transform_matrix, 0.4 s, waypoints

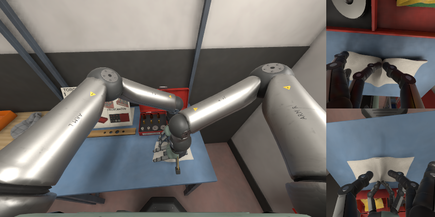R 368 -59 86, 17 1 -99, -6 100 0, 34, tips 0 -27 145, 23 103 129, 0 25 147, -23 103 129. L 474 -55 31, -17 -1 -99, 7 -100 -1, 0, tips 0 13 146, 23 -79 144, 0 -4 147, -23 -79 144. Base. Head 0 45. Camera 137 -1 669, 70 0 -71, 0 -100 0
right matrix: -0.984 -0.063 0.168 0.368 -0.062 0.998 0.010 -0.059 -0.168 0.000 -0.986 0.086; gripper: 0.034; thumb: 0.000 -0.027 0.145; index: 0.023 0.103 0.129; middle: 0.000 0.025 0.147; ring: -0.023 0.103 0.129
left matrix: 0.983 0.066 -0.169 0.474 0.066 -0.998 -0.006 -0.055 -0.169 -0.005 -0.986 0.031; gripper: 0.000; thumb: 0.000 0.013 0.146; index: 0.023 -0.079 0.144; middle: 0.000 -0.004 0.147; ring: -0.023 -0.079 0.144
base: 0.000 0.000 0.000
head: 0.000 0.785

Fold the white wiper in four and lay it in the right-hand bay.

right matrix: -0.983 -0.075 0.167 0.368 -0.074 0.997 0.012 -0.059 -0.167 -0.001 -0.986 0.086
left matrix: 0.983 0.080 -0.164 0.484 0.080 -0.997 -0.006 -0.055 -0.164 -0.008 -0.986 0.039; thumb: 0.000 0.006 0.143; index: 0.023 -0.086 0.140; middle: 0.000 0.004 0.144; ring: -0.023 -0.088 0.140
base: 0.000 -0.001 0.000
